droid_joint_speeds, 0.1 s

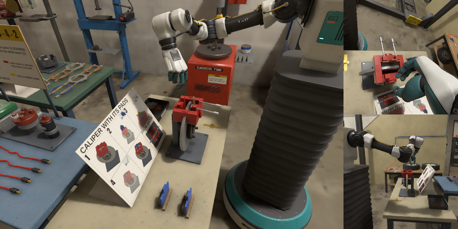R joints 21 67 99 91 -99 -50, 396 -469 1094, -9 -20 -98, 41 89 -22, 19, tips 15 30 124, 24 64 126, 6 64 125, -10 40 66, -21 39 59. Torso joints 432. Base. Camera 1016 -62 1490, -65 -46 -60, -56 83 -4

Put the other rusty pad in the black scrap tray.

[-0.19, 0.16, 0.16, 0.64, 0.26, -1.16, 0.80, 0.000, 0.000, 0.000, 0.000, 0.000, 0.000, 0.000, 0.000, 0.000, 0.000, 0.000, 0.000, 0.000, 0.000, 0.000, 0.000, 0.000, 0.000, 0.00]
